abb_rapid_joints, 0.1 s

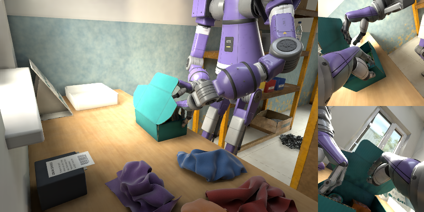R joints 14 13 -60 89 -89 -63 103, 420 0 893, 83 -5 -55, 55 -4 83, 6, tips 15 37 124, 21 57 125, 4 59 125, -13 59 121. L joints 49 36 -67 68 111 -53 -90, 409 102 802, 0 -21 -98, 2 98 -21, 4, tips 13 -34 125, 27 -52 125, 4 -53 125, -13 -55 121. Torso joints 527. Base. Camera 932 722 1155, -51 -79 -33, -84 54 2
T_ROB_R: MoveAbsJ [14.2,12.6,-59.9,88.8,-89.3,-63.5,103.4], vmax, fine, tool0;
T_ROB_R: g_MoveTo 6.1;
T_ROB_R: Set_thumb [15.5,36.8,123.8];
T_ROB_R: Set_index [21.0,57.1,125.2];
T_ROB_R: Set_middle [3.9,58.7,124.7];
T_ROB_R: Set_ring [-12.9,58.9,121.3];
T_ROB_L: MoveAbsJ [49.1,36.3,-66.7,68.4,110.8,-52.6,-90.2], vmax, fine, tool0;
T_ROB_L: g_MoveTo 3.7;
T_ROB_L: Set_thumb [13.4,-33.9,124.5];
T_ROB_L: Set_index [27.1,-51.8,124.6];
T_ROB_L: Set_middle [3.6,-53.3,124.8];
T_ROB_L: Set_ring [-12.7,-55.0,120.5];
Set_torso [527.3];
Set_base [0.0,0.0,0.0];

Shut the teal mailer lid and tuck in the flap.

T_ROB_R: MoveAbsJ [16.6,11.1,-61.6,82.7,-95.6,-65.8,109.6], vmax, fine, tool0;
T_ROB_R: g_MoveTo 4.9;
T_ROB_R: Set_thumb [15.5,38.8,122.9];
T_ROB_R: Set_index [21.0,55.1,124.2];
T_ROB_R: Set_middle [3.9,59.5,124.7];
T_ROB_R: Set_ring [-12.9,59.5,121.3];
T_ROB_L: MoveAbsJ [48.8,35.7,-66.6,67.2,111.1,-52.7,-91.3], vmax, fine, tool0;
T_ROB_L: g_MoveTo 0.0;
T_ROB_L: Set_thumb [19.4,-63.9,111.5];
T_ROB_L: Set_index [20.1,-36.8,116.6];
T_ROB_L: Set_middle [4.6,-43.4,119.5];
T_ROB_L: Set_ring [-12.0,-49.9,118.3];
Set_base [0.0,-0.1,0.0];
